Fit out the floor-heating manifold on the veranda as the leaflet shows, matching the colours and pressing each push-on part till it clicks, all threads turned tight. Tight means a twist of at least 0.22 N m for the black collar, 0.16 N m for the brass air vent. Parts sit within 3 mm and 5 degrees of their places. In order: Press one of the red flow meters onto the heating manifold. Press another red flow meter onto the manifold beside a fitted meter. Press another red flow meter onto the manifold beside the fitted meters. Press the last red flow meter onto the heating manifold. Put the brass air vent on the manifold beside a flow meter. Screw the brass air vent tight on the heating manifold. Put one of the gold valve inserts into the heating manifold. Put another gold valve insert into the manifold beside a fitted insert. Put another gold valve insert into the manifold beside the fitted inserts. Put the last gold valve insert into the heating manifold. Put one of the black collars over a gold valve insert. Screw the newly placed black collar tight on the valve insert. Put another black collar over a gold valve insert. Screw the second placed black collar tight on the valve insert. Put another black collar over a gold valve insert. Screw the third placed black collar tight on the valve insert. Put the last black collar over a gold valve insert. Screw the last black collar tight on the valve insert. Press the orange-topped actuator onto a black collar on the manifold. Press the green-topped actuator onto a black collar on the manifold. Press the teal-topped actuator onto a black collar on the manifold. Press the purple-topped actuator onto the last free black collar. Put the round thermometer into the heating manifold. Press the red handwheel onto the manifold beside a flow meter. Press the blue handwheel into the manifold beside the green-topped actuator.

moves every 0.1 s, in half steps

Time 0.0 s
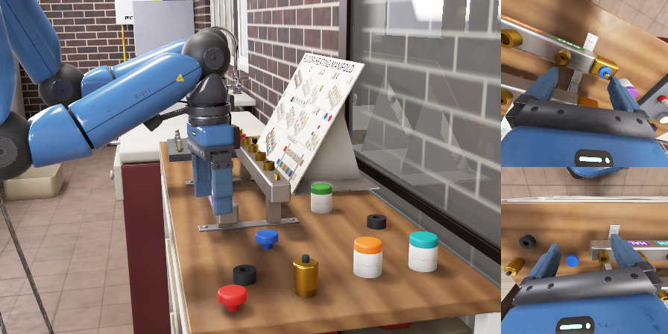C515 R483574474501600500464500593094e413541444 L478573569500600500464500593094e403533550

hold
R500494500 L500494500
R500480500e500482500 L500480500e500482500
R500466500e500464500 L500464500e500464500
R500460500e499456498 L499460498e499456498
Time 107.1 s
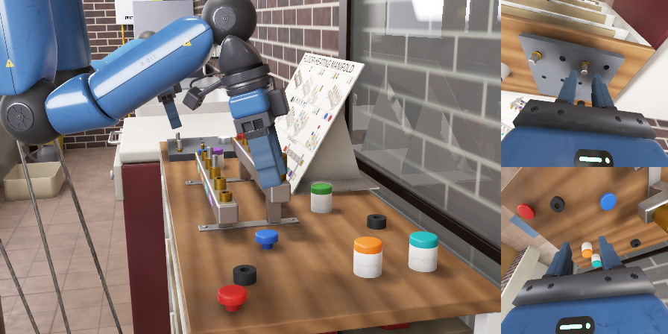C515 R507558452525597496516500599052e420533463 L447574652526597504482500598030e401532577

hold
hold
hold
hold
L499516498
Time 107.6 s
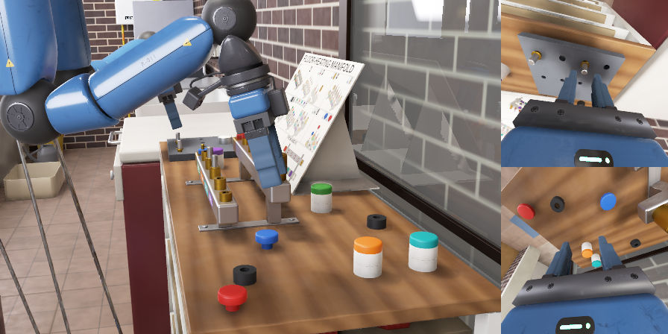C515 R507558452525597496516500599052e420533463 L447574652526597505482500598030e401532577

L499532498
L499534498
L500528500500500500470
L500520500
L500514500
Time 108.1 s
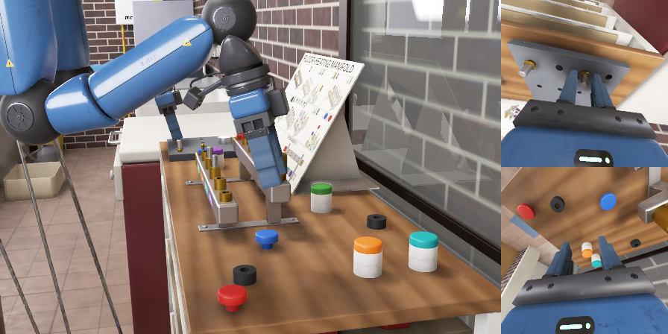C515 R507558452525597496516500599052e420533463 L447582652526597504482500598021e400532576

hold
hold
hold
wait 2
L500480500
L500462497
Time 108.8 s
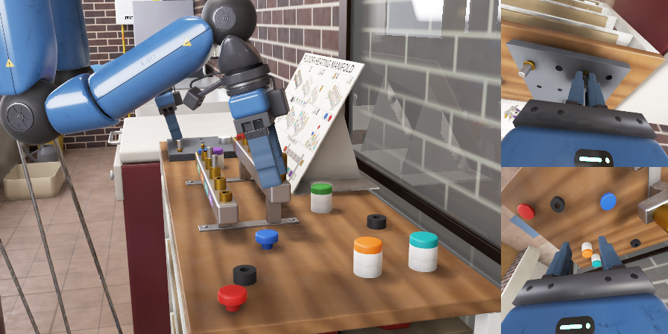C515 R507558452525597496516500599052e420533463 L447581652526597504482500598010e400532576

L504456489
L508460478
L517464454
L523466429
L528468415
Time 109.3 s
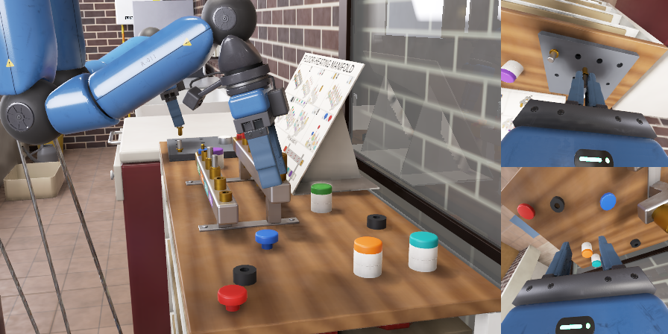C515 R507558452525597496516500599052e420533463 L450570642525597505482500598010e398533571

L530472408
L529478404
L528482402
L526484404
L526486404
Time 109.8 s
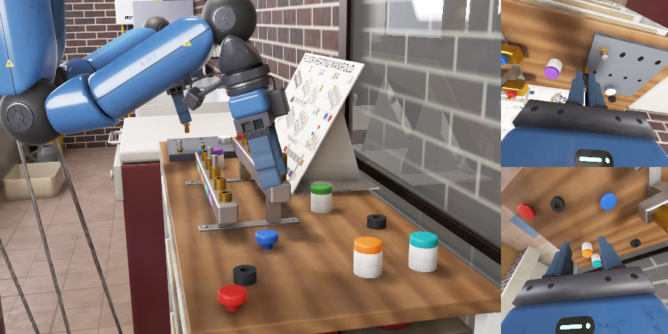C515 R507558452525597496516500599052e420533463 L458564616525597505482499598010e388532560

L526488404
L528488402
L528486402
L528486402
L530488401
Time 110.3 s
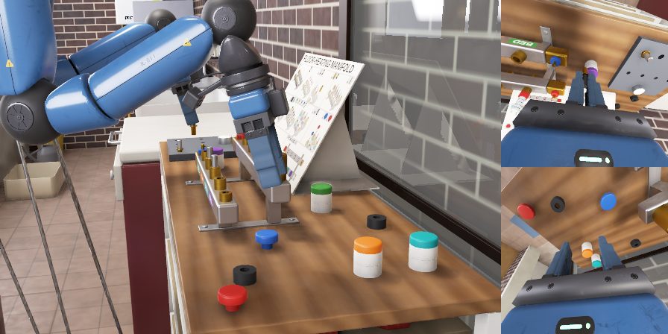C515 R507558452525597496516500599052e420533463 L465561589525597505482499598010e378530563

L530488401
L530488401
L528492405498502501500
L526498416
L521504433
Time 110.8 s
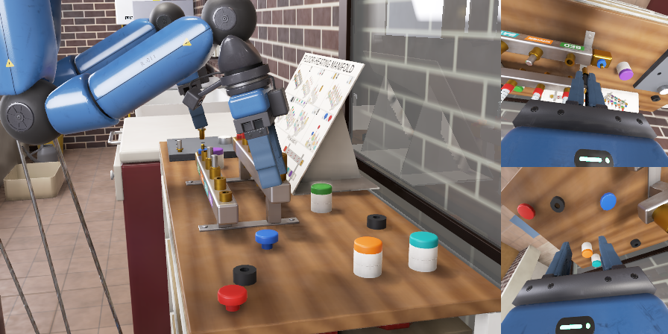C515 R507558452525597496516500599052e420533463 L472558564525597505482499598010e384532571

L514510456
L507514477
L503512490
L502508499
hold
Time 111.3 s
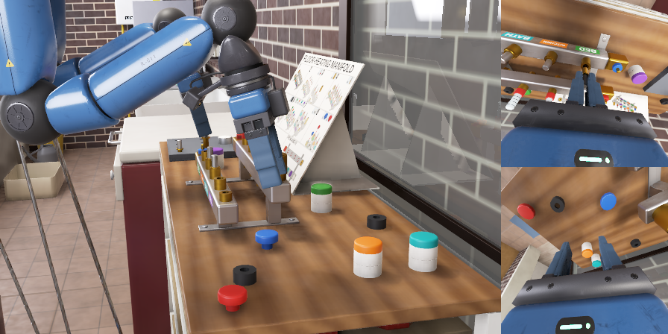C515 R507558452525597496516500599052e420533463 L474561557525597505483500598010e386532572

L500500500
hold
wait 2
L498504501
L500510503
L501514502
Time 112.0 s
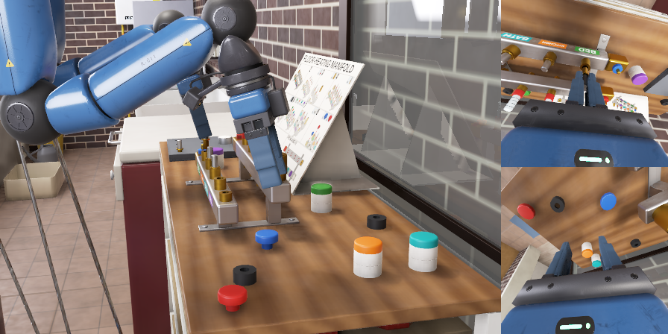C515 R507558452525597496516500599052e420533463 L474562558525597505483500598010e386532572

L500516500
L499520498
L499522498
L498518501
L500512500
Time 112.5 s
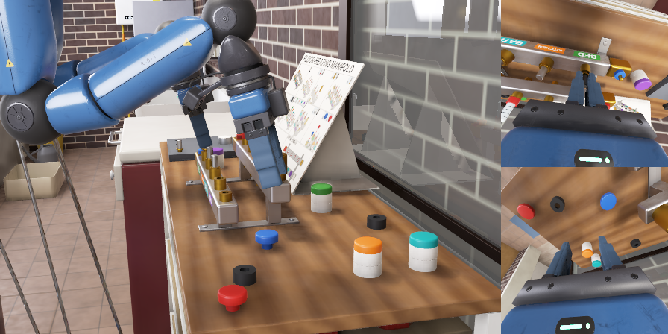C515 R507558452525597496516500599052e420533463 L474568557525597505483500598010e384532572

L500506500
hold
hold
L500502500500500500516
hold
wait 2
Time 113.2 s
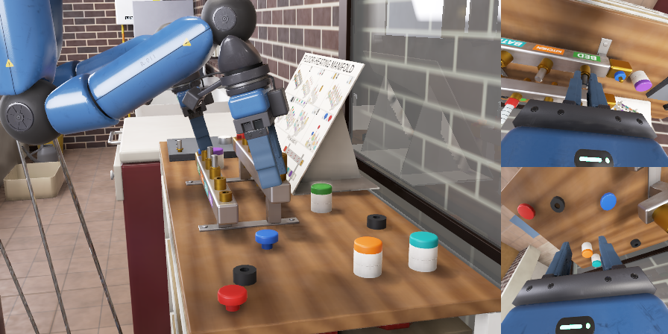C515 R507558452525597496516500599052e420533463 L474569557526597505483500598023e384532572

hold
hold
hold
hold
L497476500
